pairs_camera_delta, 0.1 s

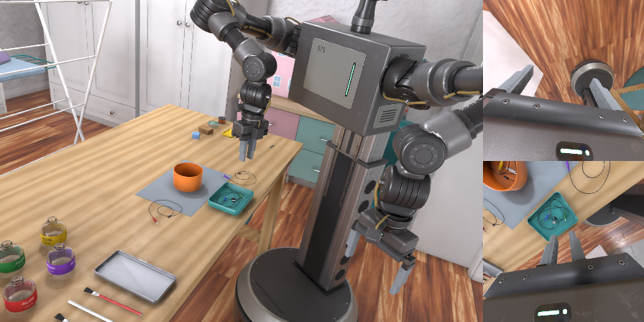R 15 -16 1183, -13 88 46, 76 -21 62, 22. L 279 231 794, -13 88 46, -55 -45 70, 110. Base. Camera 693, 13 -88 -46

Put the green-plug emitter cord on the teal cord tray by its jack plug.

R: position x=+5 y=-36 z=-19 rotation rx=+0.3 ry=+0.1 rz=-0.1 | L: position x=+0 y=+0 z=+0 | base forward=+0 left=+0 turn_left=+0.0
